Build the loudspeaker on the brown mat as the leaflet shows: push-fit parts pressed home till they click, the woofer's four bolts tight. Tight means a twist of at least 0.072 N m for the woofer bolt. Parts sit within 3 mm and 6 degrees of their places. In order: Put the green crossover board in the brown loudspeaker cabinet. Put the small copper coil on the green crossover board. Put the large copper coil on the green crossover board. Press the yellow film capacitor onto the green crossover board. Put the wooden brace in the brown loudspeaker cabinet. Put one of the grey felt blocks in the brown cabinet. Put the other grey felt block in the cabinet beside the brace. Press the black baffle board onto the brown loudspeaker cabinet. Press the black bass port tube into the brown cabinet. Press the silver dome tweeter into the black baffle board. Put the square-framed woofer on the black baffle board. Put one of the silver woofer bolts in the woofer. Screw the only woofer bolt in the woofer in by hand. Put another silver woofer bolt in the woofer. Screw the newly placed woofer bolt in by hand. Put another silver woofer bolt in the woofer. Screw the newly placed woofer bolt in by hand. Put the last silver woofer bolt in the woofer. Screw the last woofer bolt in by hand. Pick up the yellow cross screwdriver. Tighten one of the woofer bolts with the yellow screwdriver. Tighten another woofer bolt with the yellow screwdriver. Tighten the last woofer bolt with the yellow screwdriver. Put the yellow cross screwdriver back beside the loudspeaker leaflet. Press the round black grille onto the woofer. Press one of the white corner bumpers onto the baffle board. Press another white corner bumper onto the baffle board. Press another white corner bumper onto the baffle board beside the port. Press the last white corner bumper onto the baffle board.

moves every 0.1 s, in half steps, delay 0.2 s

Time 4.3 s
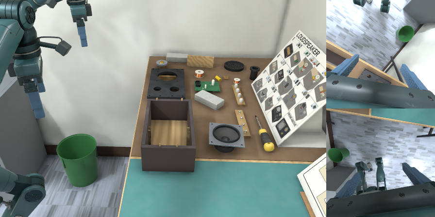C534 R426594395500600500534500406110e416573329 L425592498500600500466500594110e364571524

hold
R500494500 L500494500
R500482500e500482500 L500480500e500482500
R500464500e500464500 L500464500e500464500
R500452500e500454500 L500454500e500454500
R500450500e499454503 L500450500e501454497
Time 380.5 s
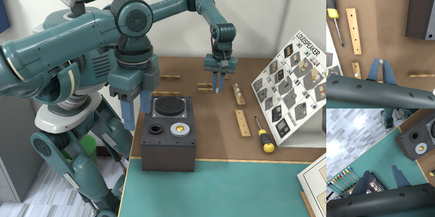C534 R489586368500600500541500591056e421554347 L546630477500600500404500527013e531565548

L418462452e499468456
L427474457
L454502473
L482528491
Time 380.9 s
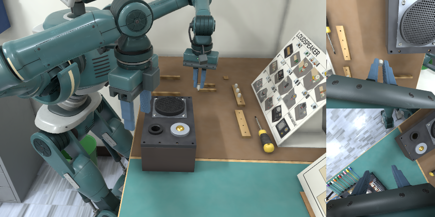C534 R489586368500600500541500591056e421554347 L528621466500600500404501527013e531558539

L497526499
hold
hold
hold
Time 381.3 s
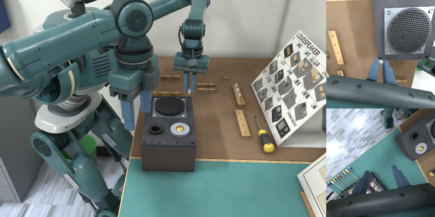C534 R489586368500600500541500591056e421554347 L524625463500600500404500527013e531559537

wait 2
L500502500
hold
L500504500
L500506500
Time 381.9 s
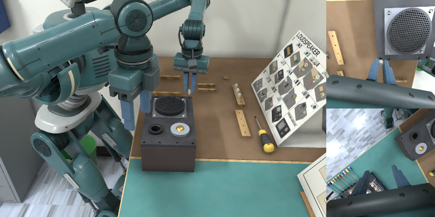C534 R489586368500600500541500591056e421554347 L524625463500600500404500527013e531559537

L500510500
L500512500
L500512500
L500510500
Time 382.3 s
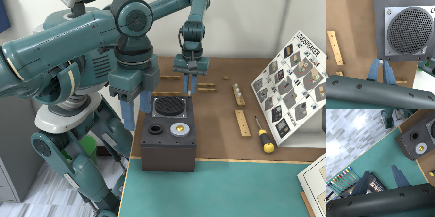C534 R489586368500600500541500591056e421554347 L524627463500600499404500527013e532560537

L500510500
L500510500
L500510500
L500510500498500501500
